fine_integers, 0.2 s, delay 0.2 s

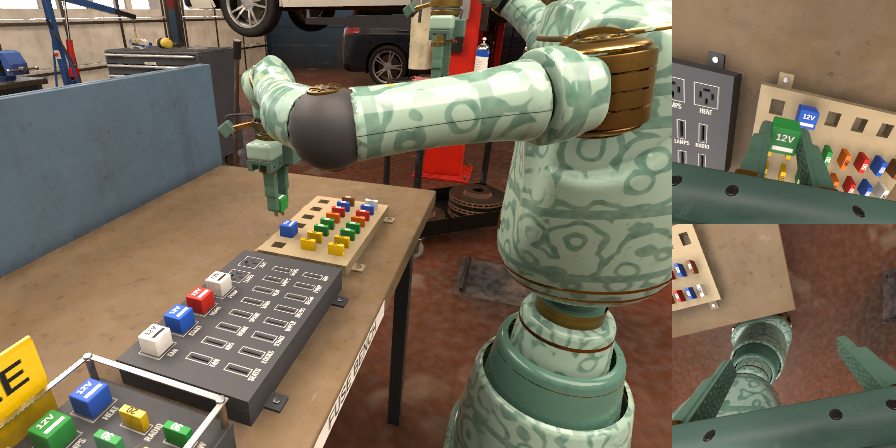R 331 -242 300, 0 0 -100, 0 -100 0, 110. L 549 168 112, 0 0 -100, 0 -100 0, 27. Base. Camera 172 838 427, 33 -84 -43, -93 -36 -1
33084,-24154,29972,-31407,-3,28,11000,54889,16811,11228,31400,-18,14,2670,0,0,0

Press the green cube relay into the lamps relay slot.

33058,-24147,29990,-31417,-1,15,11000,54803,26828,11135,31430,3,-24,0,5,-1,-3
